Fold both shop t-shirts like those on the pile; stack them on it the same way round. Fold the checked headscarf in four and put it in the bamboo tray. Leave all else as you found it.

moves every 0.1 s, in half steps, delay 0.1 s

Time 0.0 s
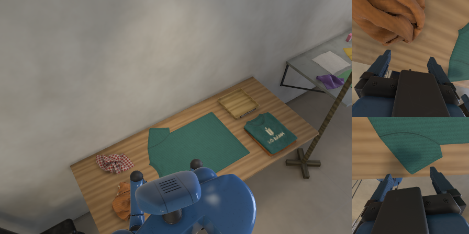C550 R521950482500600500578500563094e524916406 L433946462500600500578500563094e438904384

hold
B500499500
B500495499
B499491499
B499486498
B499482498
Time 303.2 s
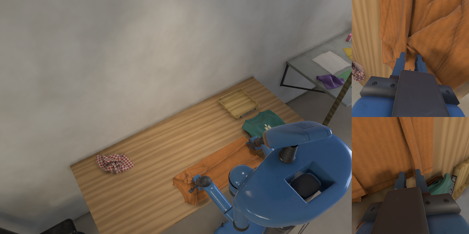C550 R627979576472585545455447572027e669947476 L520976497473586542546550427027e586945413

hold
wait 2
R500492500e500492502 L500492500e502492500
R500480500e500480502 L500480500e502478500
R500466500e500466502 L500468500e502466500
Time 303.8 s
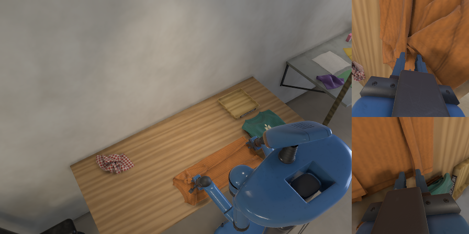C550 R627977576472585545455447572027e669945476 L520975497473586542546550427027e586943413

R500456500e500460502 L500456500e500460500
R500446500e498458504 L500446500e498458502
R500452500e500458502 L500452500e500458502
R500456500e500458502 L500456500e500458500
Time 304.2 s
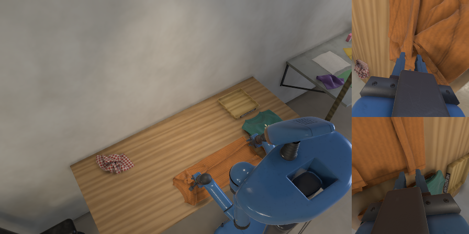C550 R627968576472585545455447572027e669938476 L520966497473586543546550427027e586936413

R500458500e500458500 L500458500e500458500
R500458500e500458500 L500460500e502458500
R500458500e500458500 L500458498e502458500
R500456500e500458502 L500458498e502458500
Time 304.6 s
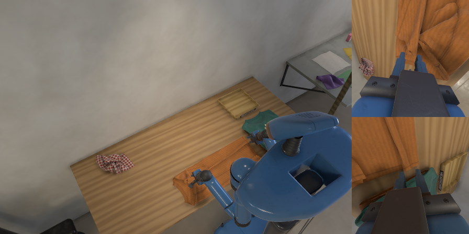C550 R627959576472585545455447572027e669928476 L520956497473586542546550427027e586927414

R500458500e500458500 L500460500e500458500
R500458500e500458500 L500458500e500458500
R500460498e500458500 L500458500e500458500
R500466500e500458498 L500466500e502458498
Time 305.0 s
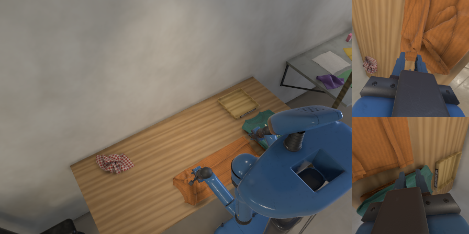C550 R627950576472585545455447572027e669919476 L520947497473586542546550427027e586918413

R500480500e500466498 L500480500e504466498
hold
hold
R500498500
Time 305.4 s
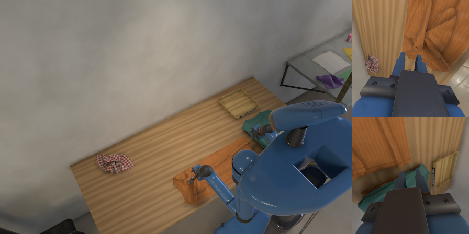C550 R627945576472585545455447572027e669912476 L520942497473586542546550427027e586911413

hold
hold
B500500499
B500501493
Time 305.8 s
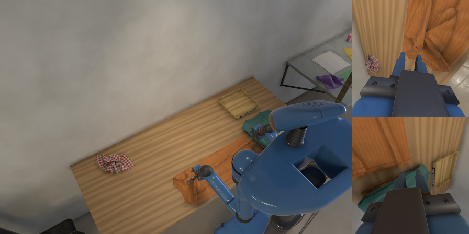C550 R627945576472585545455447572027e669913476 L520942497473586542546550427027e586911413

B501501483
B501502472
B501503463
B501504454
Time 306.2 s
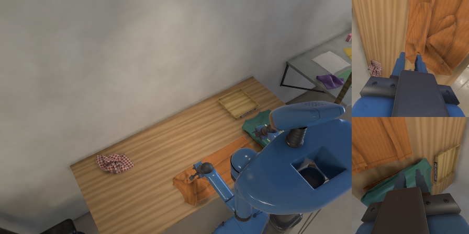C550 R635945576475585547459447574027e670913474 L523942504476586544541550424027e584911415

B502504445
B502505437
B502505432
B503506427
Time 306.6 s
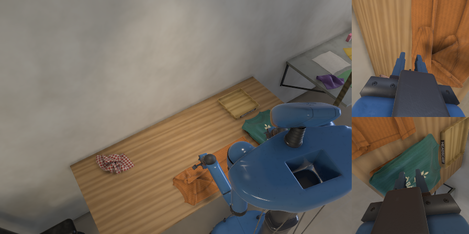C550 R658945573483585550473447580027e673913467 L534942521484586548527550418027e579911423

B503506423
B503506422
B503506422
B503506423
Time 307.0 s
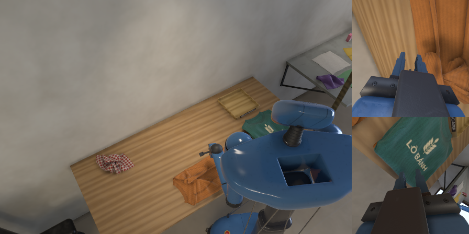C550 R685945563495585553493447584027e676913456 L553942542496586550507550414027e575911435

B502505426
B502505430
B502505436
B502505442
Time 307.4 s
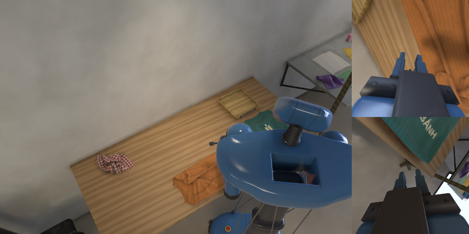C550 R711945545508585552514447584027e676913443 L578942557508586550486550415027e573911450

B502504450
B502503460
B501502470
B500501479
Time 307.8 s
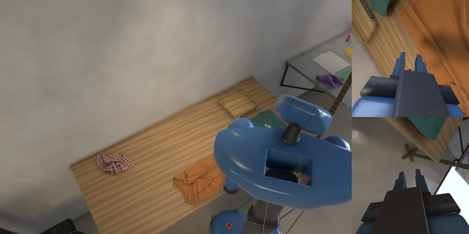C550 R722945535515585551523447581027e675913438 L591942562514586548476550417027e573911456

B500501490
L500498498
hold
hold
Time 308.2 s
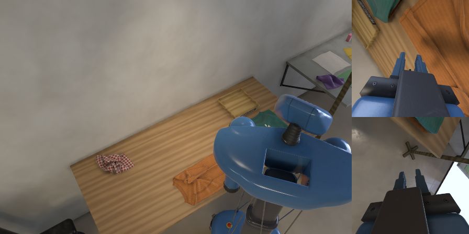C550 R725945532516585551526447581027e675913436 L594942563515586548473550418027e573911459

hold
hold
hold
R492500501 L502500502498496500500
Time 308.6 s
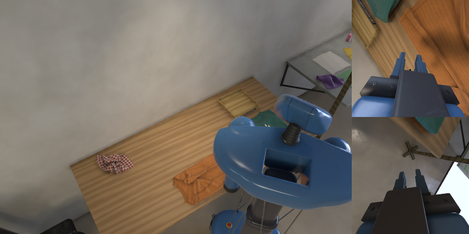C550 R724945532516585551526447581027e674913436 L594942563515586548473550418027e573911458

R484500502498502502500 L502500504498490498500
R482500502496502502500 L503500506498488496500
R482498502496502502500 L505502506498488498500
R482498502496502502500 L505502506496488498500
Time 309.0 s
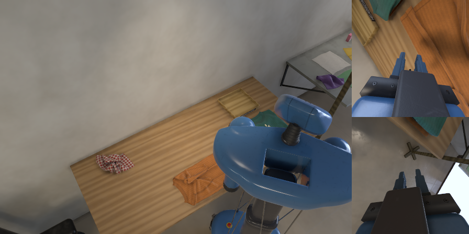C550 R721945532516586549527449581027e675913435 L595942564513587548480549415027e573911460

R482500502496502504500 L505500506496488498500
R480500502 L505500508496486498500
R478500502498502504500 L507502507498486496500
R476500502496502504500 L505502508498486496500
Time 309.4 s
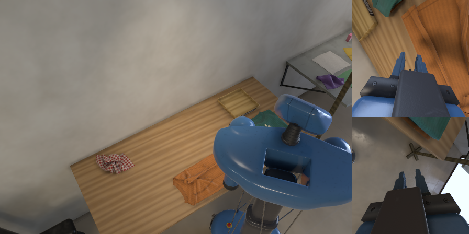C550 R717945533514587547529451582027e675913435 L596943566509588546489547412027e573912463

R476500502496502502503 L505502508496484498500
R474500502496502504500 L507502507494484499500
R474500501494502505500 L507502507496482496500
R472500503494502505500 L507504507496480496500
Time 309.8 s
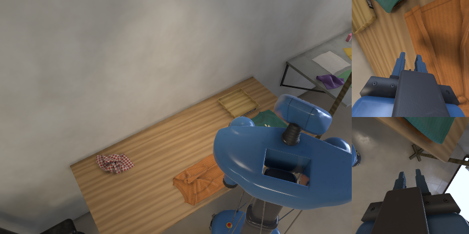C550 R711945533512589544532455583030e676913435 L597943567506590544501544410027e573912467

R470500503494504505500 L507504509494480497503
R468502503495504507500 L507504511494480497500
R468502503495502507500 L507504511494478497500
R466502503495504507500 L509504511493476495500
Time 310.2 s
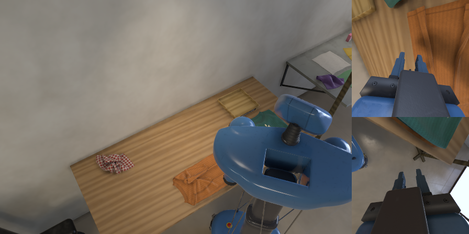C550 R705945534510591540536459584030e677913437 L599944570501591541517540410030e575913471

R464500503495504507503 L509504511493474495500
R462502504493504507500 L509506511494474497500
R462502504493504507504 L509506513494474497500
R462502504493504507500 L509508513491472495500
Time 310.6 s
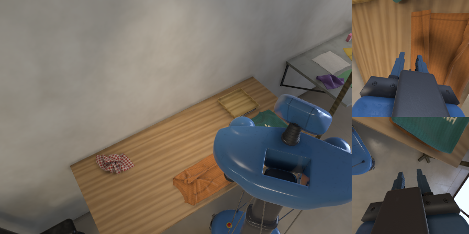C550 R697946535507594535541466585034e678913438 L601946572497593536536535413030e577913478

R460502504493504507500 L511508513491470495503
R460504504493504507500 L511508513493470495500
R460504504493504509500 L511510513493470495500
R458504504493504509503 L509510513491468495500
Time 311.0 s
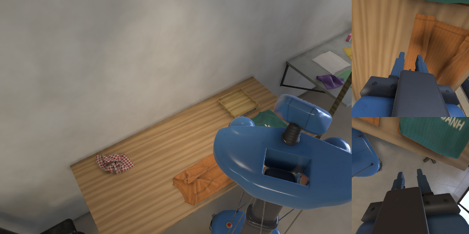C550 R688946535503596529545472585034e678913441 L603948575493595530556528422030e579912485

R458504504493504509500 L509510513491468495504
R458504504493504509500 L511510513491468493500
R460504504493504507500 L511510513491468493500
R460504504491504507500 L511510513491468495500
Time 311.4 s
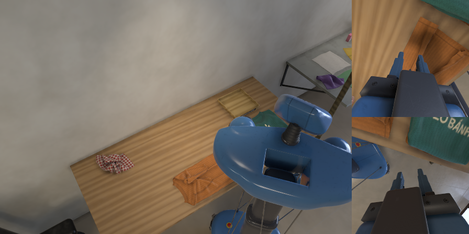C550 R679947536498597524549480585037e678913445 L606950578491597521575521437034e582911492

R460506504491504509503 L511510511491468495500
R462504506493506509500 L511512513493468495500
R462506504493506507500 L509512513495468494503
R464506503493506507500 L509512511497468494500
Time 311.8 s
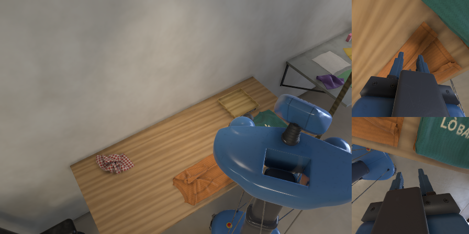C550 R670949537494598518554488583040e678913449 L608953581491599513589514456034e585909499

R464506503492508505500 L511512511497468494500
R464508503494512503500 L511514511497468494500
R466510503494514501500 L509514511500470496500
R470514503494514499500 L507514509500472496500
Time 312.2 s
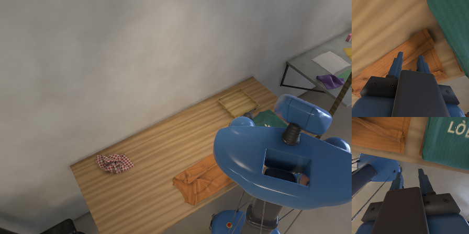C550 R662951538492599513560494580040e677912453 L610956584492599509597510480037e587908504

R470516503496514498500 L509514511497472494500
R472516505496512498500 L509514511498472496500
R474518504496512498500 L509514509498474496500
R476520502496512498500 L509514507498476496500
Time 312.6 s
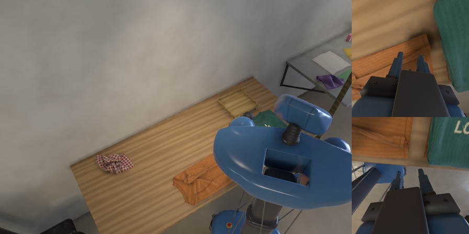C550 R655955539496599510569496572040e675912457 L612960586493600506600507503037e588906508

R476520500496512498500 L507514507500476496500
R478518502496512498500 L507512507500478496500
R480518502496510498500 L507512507498478496500
R480518502496510500500 L505512506498480496500
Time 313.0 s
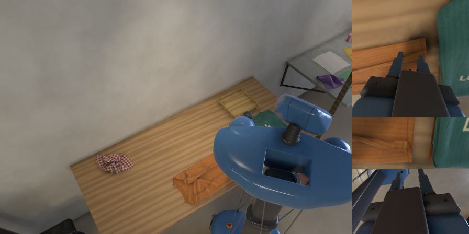C550 R651959540498600507574497567040e674911459 L614962588495600504598504519037e589905510

R482518502496510500500 L505512506500482496503
R484516502496508498500 L507510505500482498500
R484516502498508498500 L507510505500482498500
R486514501498508500500 L505510506500484498500
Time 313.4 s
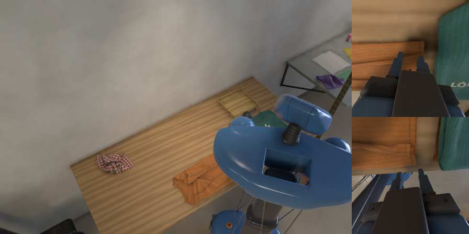C550 R646963540499600504579498561040e672910462 L615965589497600502594502534040e590904513

R488514501498506500500 L502508504498486498500
R488514501498506498500 L504508504498486496500
R488512501498506498500 L504508504500488496500
R488512501498506500500 L504508504500488498500
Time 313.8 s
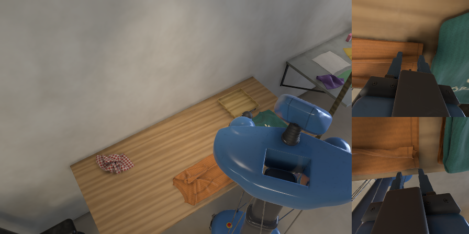C550 R644966540500600502582499557040e671910463 L616967590499600501590501543040e590903515

R488512501498506500500 L502508504500488498500
R490512501498506500500 L504506504500488498500
R492510501498506500500 L504506504500490498500
R494504501 L502504502500494500500
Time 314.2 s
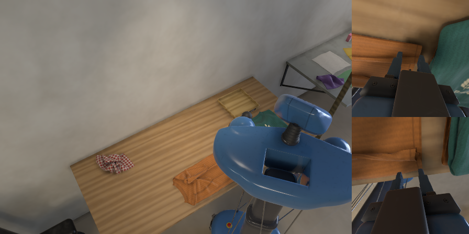C550 R642969541500600500585500553040e670909465 L617969591500600500586500551040e590903516

hold
R500500500
hold
L500500498
R502506500 L500506500
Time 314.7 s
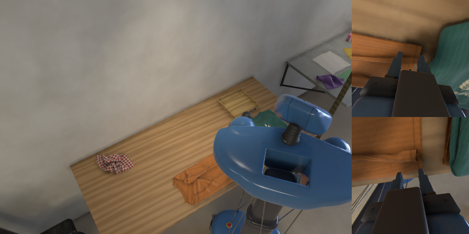C550 R641969541500600500585500553040e669909466 L617969591500600500585500553040e590902516

R502514502 L502514500
R504522502 L504522502
R506528503 L504528502
R508534503 L506532501
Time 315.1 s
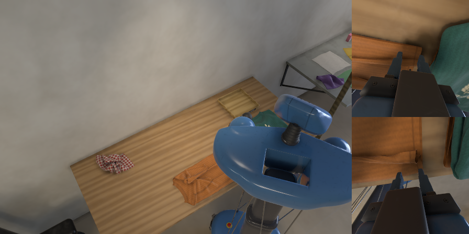C550 R642973541500600500585500553040e669909466 L617973591500600500585500553040e591902517

R509534505 L506534501
R507532505 L504532502
R504530504 L504530502
R504524502 L504524502
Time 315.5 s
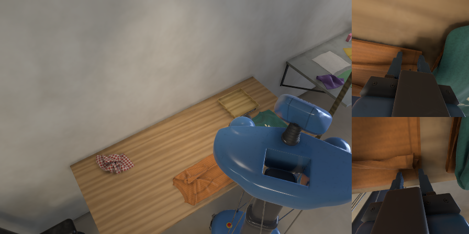C550 R644981542500600500585500553040e669909467 L618981592500600500585500553040e592901519

R504516502 L502516500
L502508498
R502504500
hold
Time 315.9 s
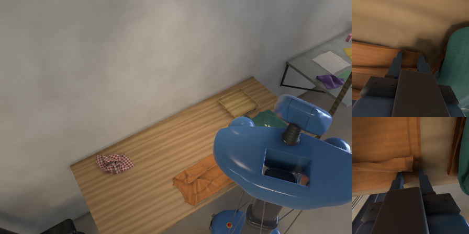C550 R644983542500600500585500553040e669908468 L619983592500600501585500553040e593900521

hold
R500504498500500498493 L498504498498500500492
R498504496500500498490 L496504496498500500490
R496504496498500500490 L494504497500500500490
R496504496498500500490 L493504495
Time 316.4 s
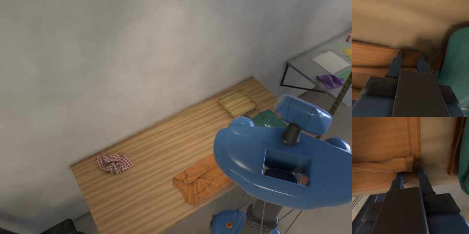C550 R644983542500600501585499553033e669908468 L619983592500600500585500553040e593900521

R494504497500500500490 L493504495498500500490
R493504495500500500490 L493506495498500500490
R495504494500500500490 L493506495500500500490
R495504494500500500490 L491504495500500500490
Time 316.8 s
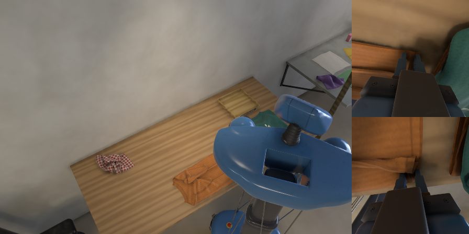C550 R643983542500600500585500553020e669908468 L618983591500600500585500552021e592900520

R493504495498500500490 L491504495498500500496
R496504496498500500495 L493506495498500500494
R496504496500500500495 L494506497
R496504496 L493504495
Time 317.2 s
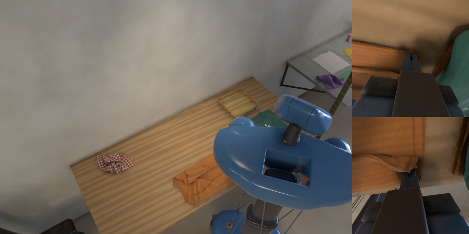C550 R642983541500600500585500553003e669909468 L617983591500600500585500553005e591901519

R496504496
hold
L496506498500500500490
hold
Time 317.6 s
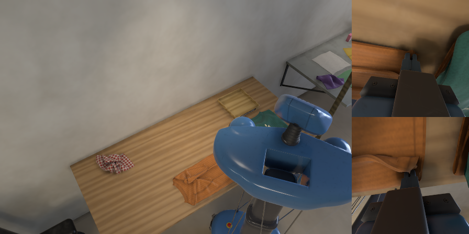C550 R641983541500600501585499553003e669909467 L616983590500600500585500553004e591901518

hold
R498492496 L496492496
R495480494 L493480495500500502500
R491468495500500502500 L491470495
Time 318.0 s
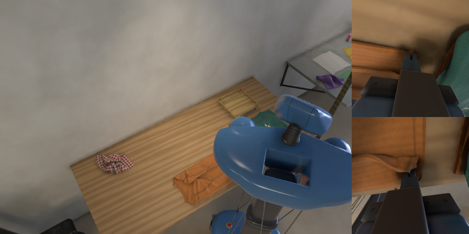C550 R641982540500600501585500553003e669909466 L616982590500600500585500553004e590903516

R489462493502500502500 L489462493502500502500
R489456491502500502500 L487456491
R487450489504500502500 L483450488502500502500
R481446488504500502500 L479444486502500504500
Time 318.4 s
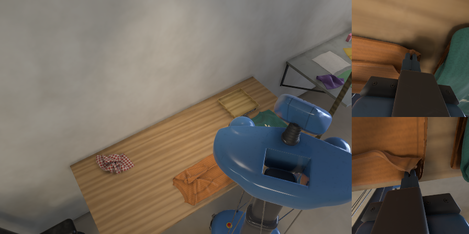C550 R639975539499600502585500553003e669910464 L614975589499600502585500553004e588904513

R476442484502500502500 L476442484502500504500
R470438483502500502500 L472440483504500502500
R468440481502500502500 L466440479504500502500
R466442477502500502500 L464442477502500504500
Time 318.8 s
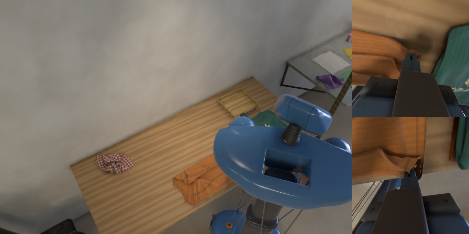C550 R634962536498600505585500553003e669910461 L608962585498600505585500553004e586907506

R463446475502500504500 L463446475502500504500
R464452477502500502500 L463452475
R466458479502500502500 L466458477502500502500
R470466481502500502500 L470466481
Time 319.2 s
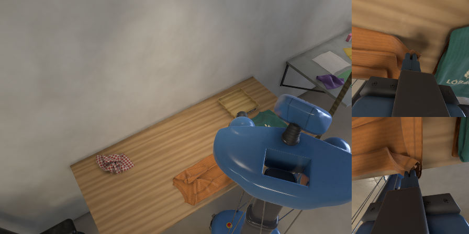C550 R626950531496600507585500552003e668910460 L600950580496600507585500553004e583909500

R474472484 L474472482500500502500
R477476486502500502500 L477476486500500502500
R481482488 L481482488502500502500
R489490493 L489490493
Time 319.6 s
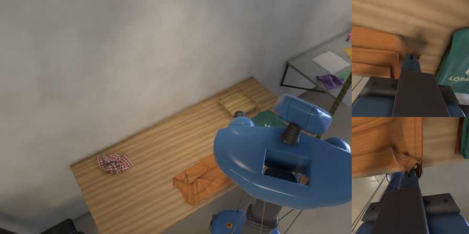C550 R620943527495599509585500552003e666910460 L594943576495600508585500553004e581910497

hold
L500500500
hold
hold
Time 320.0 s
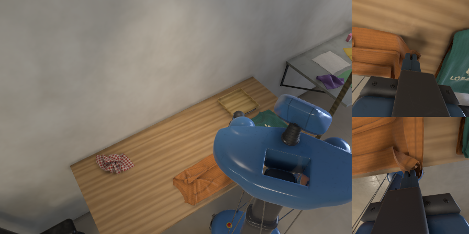C550 R619942526495599509585500552003e666910460 L593942575494599509585500553004e580910496

hold
hold
hold
B498502500
B493506500
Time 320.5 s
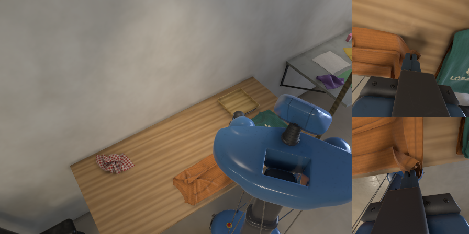C550 R619942526495599509585500553003e665910460 L593942575494599509585500553004e580911496

B488510500
B483514500
B478518501
B473522501
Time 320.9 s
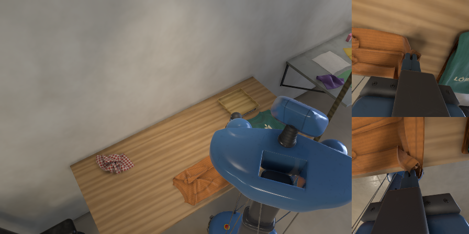C550 R612942523494599509585500553003e660910457 L587942571494599509585500553004e575911493

B470525500
B467527500
B464529501
B462531501
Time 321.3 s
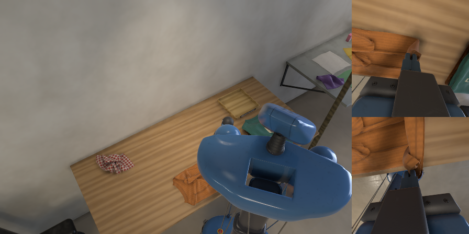C550 R597942513494599509585500553003e646910448 L571942562494599509585500553004e561911484

B462532501
B461532501
B461533501
B462532501
